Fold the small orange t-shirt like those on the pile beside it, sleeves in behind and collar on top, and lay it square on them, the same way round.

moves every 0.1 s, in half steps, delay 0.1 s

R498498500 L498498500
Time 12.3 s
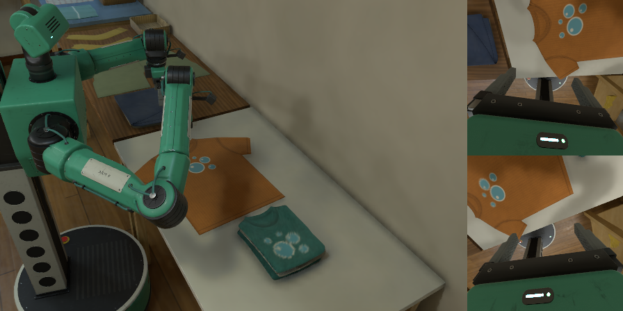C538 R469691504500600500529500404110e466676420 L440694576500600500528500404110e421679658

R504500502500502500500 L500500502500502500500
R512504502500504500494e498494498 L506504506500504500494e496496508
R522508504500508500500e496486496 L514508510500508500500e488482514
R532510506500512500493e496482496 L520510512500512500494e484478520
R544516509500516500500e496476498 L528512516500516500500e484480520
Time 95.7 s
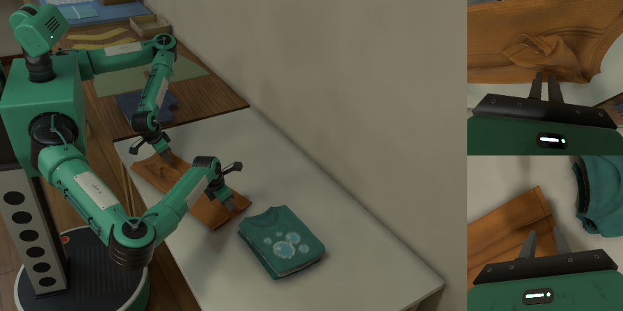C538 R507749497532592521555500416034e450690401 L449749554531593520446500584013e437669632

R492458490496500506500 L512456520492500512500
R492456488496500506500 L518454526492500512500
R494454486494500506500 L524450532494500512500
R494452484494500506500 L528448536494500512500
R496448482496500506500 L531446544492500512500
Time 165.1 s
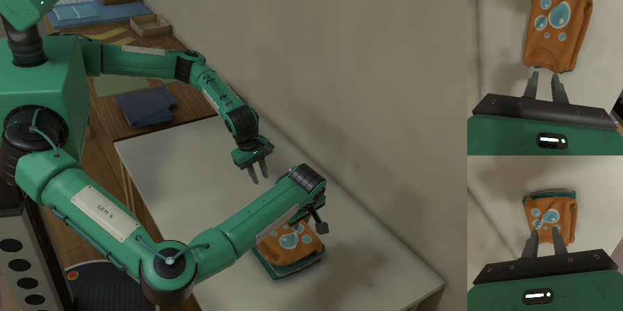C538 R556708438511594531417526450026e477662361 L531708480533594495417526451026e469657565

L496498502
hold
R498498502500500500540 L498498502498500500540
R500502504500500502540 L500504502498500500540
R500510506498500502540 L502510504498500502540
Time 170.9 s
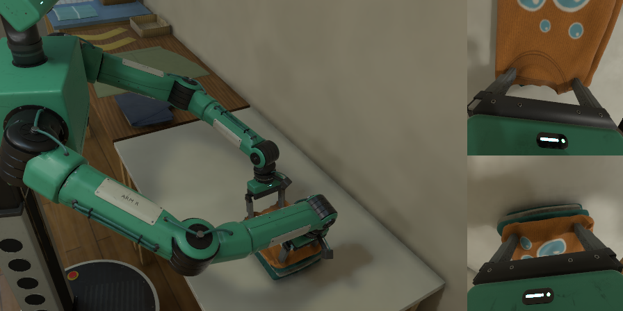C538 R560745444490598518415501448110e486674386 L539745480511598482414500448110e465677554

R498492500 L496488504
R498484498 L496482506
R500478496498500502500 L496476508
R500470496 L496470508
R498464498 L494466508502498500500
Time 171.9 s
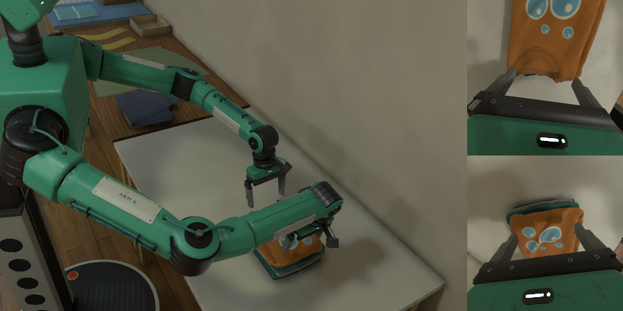C538 R561731442491598519414502449110e487669382 L537730482513598484415503448110e466671560

R490450500507500488500 L488450499507500488500e508470510
R486448499507500488500 L484448497509502488500
R484446501507500488500 L484446497507500488500
R484448499506500490500 L482450499506500490500
R484454499506500492500 L484454499506500492500
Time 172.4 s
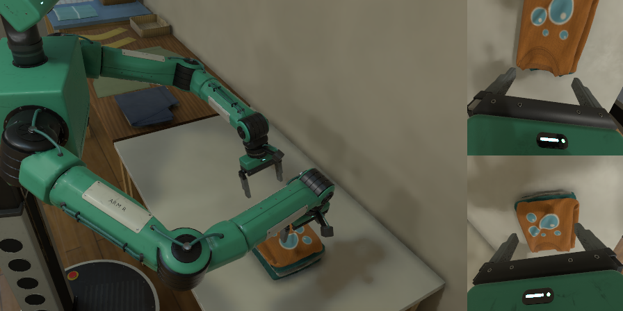C538 R558716442503597525415516449110e482664369 L534715481525596491416517449110e468662564

R488464499504500494500 L486466497504500494500
R490476502502500496500 L490476500502500496500
R494488502 L494488502
hold
R498498502
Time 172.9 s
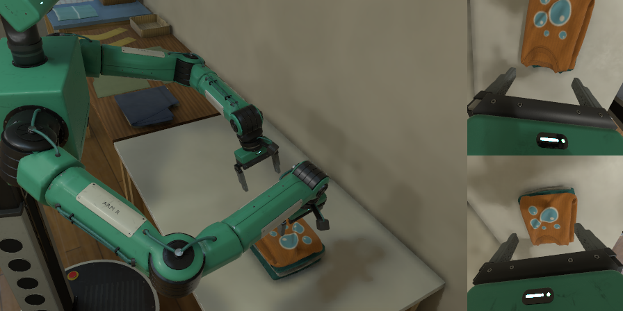C538 R556711442506596527416520450110e480663366 L532710481528596493417521449110e468659565

hold
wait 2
R500502508500500500460 L502502504498500500460
R503510516500500502460 L508510508498500502460
R505518526498500504460 L515518513498500504460
R508524532498500506472 L521524517496500504468
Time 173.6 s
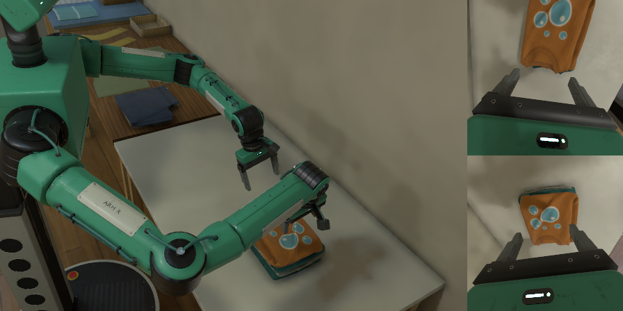C538 R557712443505596528416519449080e481663368 L533711481527596492416520449085e468660565

R512530541498500508500 L527532521494500506500
R514534545496500508500 L529536523492500508500
R512536545496500508500 L527538521492502508500
R510536541498500510500 L525536519492502506500
R506534532498500510500 L519534513492500506500e501514484
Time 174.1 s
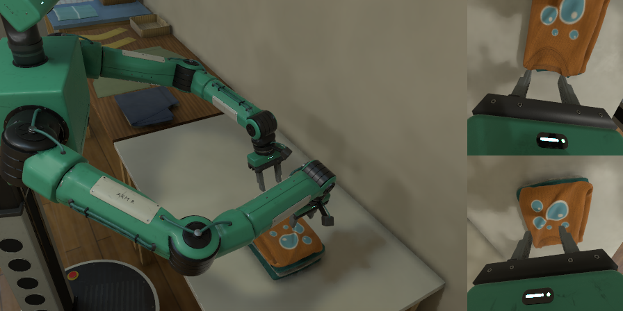C538 R561721454498597525415511449052e487666382 L541721487520597486415511449053e467665564

R505532526496498508500 L516534511494500508500
R501532520496498508500 L510532508494500508500
R497532514496500508500 L506532506492500506500
R498528508 L502530504496500504500
R496528506 L498530502
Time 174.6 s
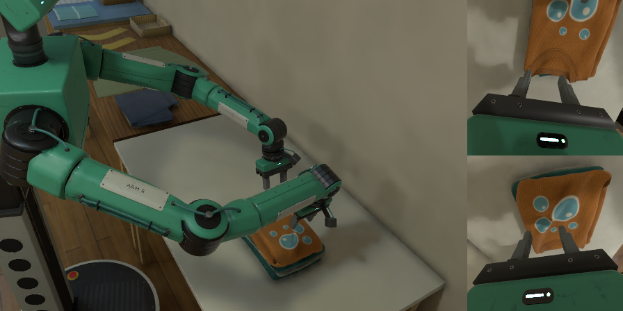C538 R562731460488597521415501448052e491669396 L546731489513597479414501449053e466670561

R496528504500500500500 L498528500
R496526504 L498528500
R496524504 L498528500
R496524502 L498526500
R496520502 L498520498
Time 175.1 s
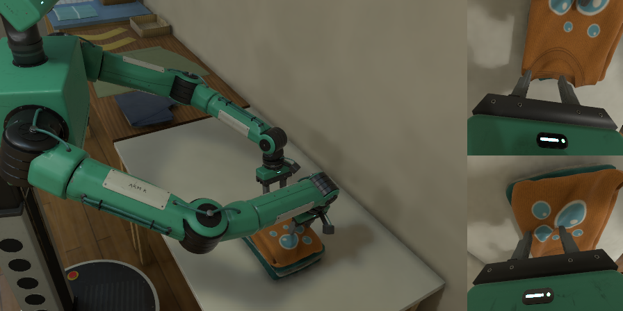C538 R562740461488597521415500448052e490672399 L546740489512597479414500448053e465674558

R496516500 L498516498
R496510502 L498510500
R496504502 L498504500
hold
hold
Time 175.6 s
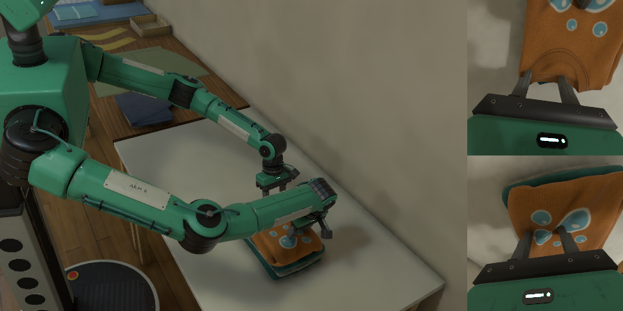C538 R562744461488597521415501448052e490674401 L546744488513597479414500449053e465676556

L498498502
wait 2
R498500502
R498502502 L496500500
R496502502
R496502502 L498500502
R496502502 L498500502
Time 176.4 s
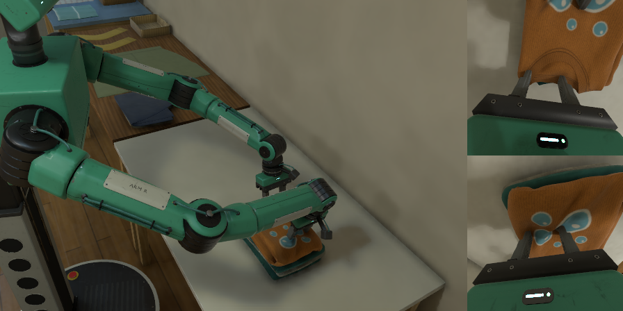C538 R562744462488597521415501448052e490674401 L546745488513597479414500448053e465676555

R496504502 L498502500
hold
R496504502 L498500500
hold
L498500500
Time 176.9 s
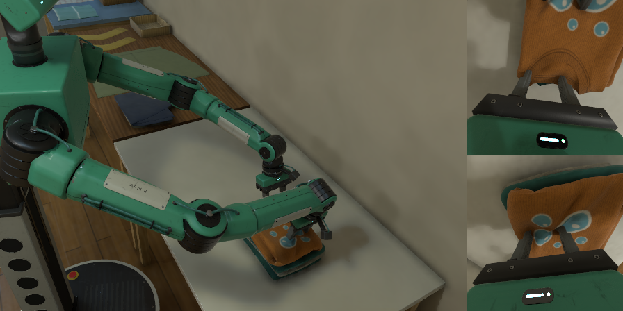C538 R562745462488597521415501448052e490674401 L546746488513597479414500448053e465677555

R496504502 L498502500
hold
hold
R496506502 L498500502
L498502502
L498502500
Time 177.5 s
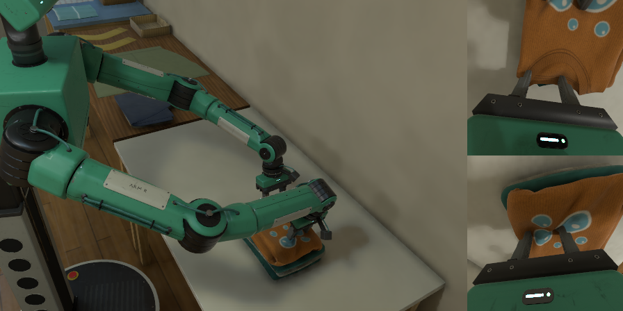C538 R562745462488597521415501448052e490674402 L546746488513597479414500448053e465677554

hold
R496504502 L498502500
hold
hold
L498502502
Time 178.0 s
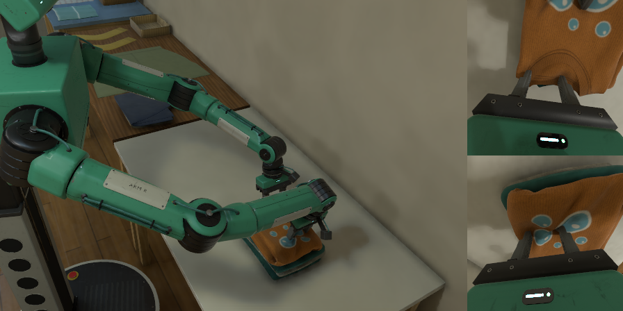C538 R562745462488597521415500448052e490674402 L546747488513597479414500448053e465677554

R496506504
hold
R496504502 L498502500
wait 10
R496500502 L498496502
R496494500 L496490504
R496486498 L496480506
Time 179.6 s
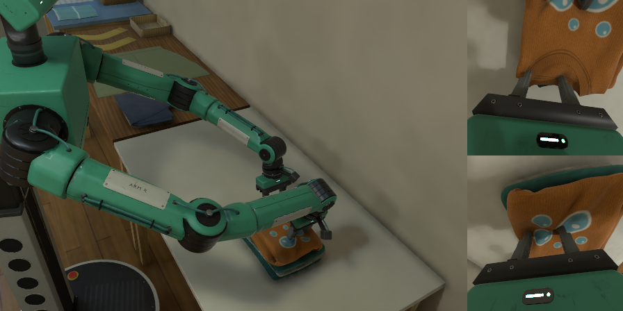C538 R562745462488597521415500448052e490674401 L547746488513597479414500448053e465677555

R498476498 L494470510
R498466496 L492460510
R498460494 L490456510
R498460492 L490454508
R498460492 L490454506
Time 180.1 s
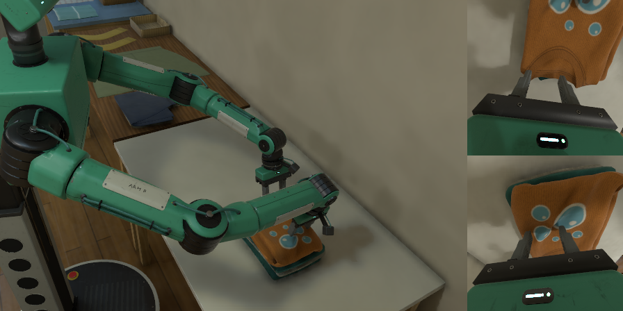C538 R562737460488597521415501448052e490671397 L545737490513597479414500448053e465673560

R498456490502502498500 L492454504502500498500
R498456490502502494540 L488454499504500494540
R493456486502500490540 L482456497506500492540
R487456485504500490540 L478456497506500492540e505474514
R481454483504500490530 L474454495506500492524
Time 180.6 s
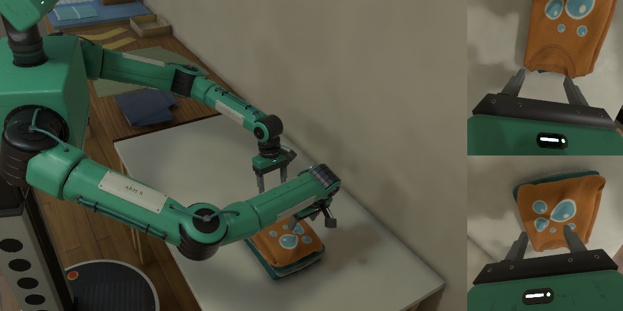C538 R562726457493597523414506449090e489667387 L542725490517597483415506448097e466668566

R477454481504500490500 L468454495508500492500
R473454479504500490500 L464454494508500492500
R471454477504500490500 L462454492506500492500
R471458479504500490500 L464460492506500492500
R475464483502500492500 L468468493504500494500
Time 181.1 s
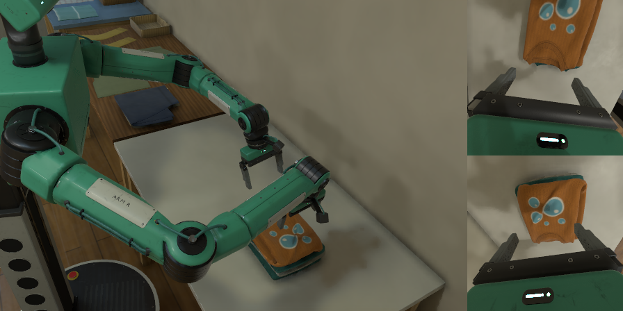C538 R555714451503596527415517450110e483664371 L534713488525596490416517449110e466662571

R481474487502500496500 L474476495504500496500
R486482493502500498500 L482482497
R492490498500500498500 L490490500502500498500
hold
hold
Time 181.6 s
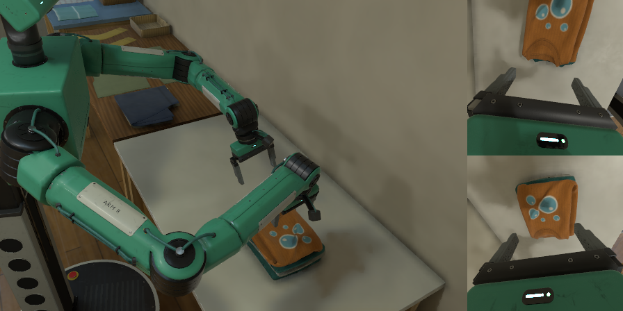C538 R552709448507596529416521450110e481663366 L529708486528596493416521449110e466660571

hold
hold
R494494496 L490496504
R490488490500500498500 L480490507
R487482479 L467484510500500498500
R481478473502500496500 L457480514502500496500
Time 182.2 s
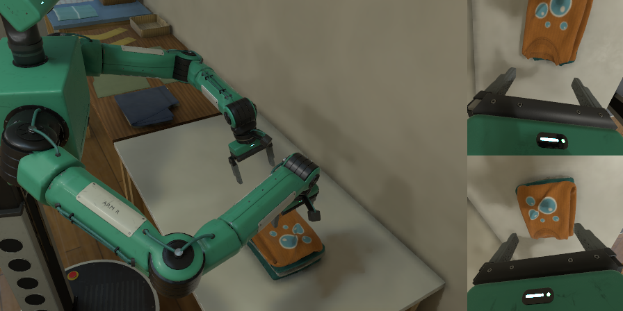C538 R551708446507596529416521450110e480662365 L527708487528596493416521450110e465660573

R480476467 L449476516502500496500
R478474461502500496500 L443474517502500496500e491484530
R478472461502500496500 L443474519502500496500
R476472461502498496500 L441474519502500496500
R476472461502498496500 L441474519502500496500
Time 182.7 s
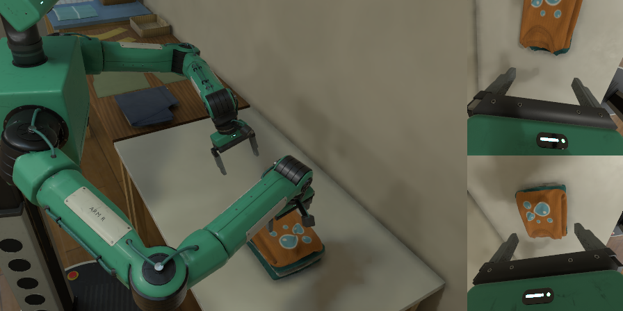C538 R546701435511594531417526450110e472659352 L512701491533594495417526450110e462656583

R478472461502500496500 L443474519
R478472461502500496500 L443474519504500498500
R478470461502500496500 L441474517504500496500
R478470461502500496500 L441474517502500496500
R478472461502500496500 L443472519502500496500
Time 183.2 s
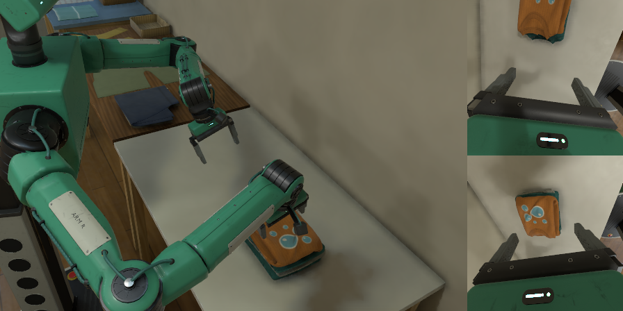C538 R541694425514593533418530451110e464656344 L498694496536593497418530451110e459654588

R480474465502500496500 L449476518
R481478469502500496500 L455480514502500498500
R485484477 L465484510502500498500
R491488488 L478490509
R496492496 L490496506
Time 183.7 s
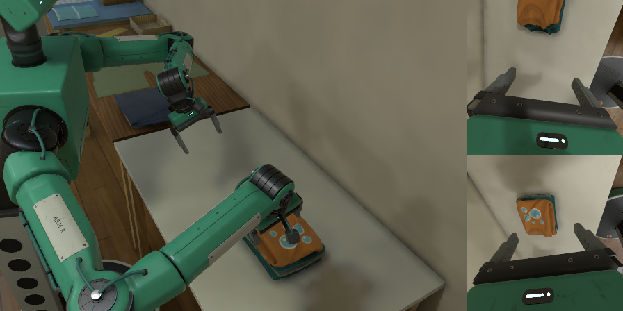C538 R536688415518592535419534451110e456653336 L485688500539592499419533451110e457651592

R498496500 L496498504
hold
hold
hold
hold
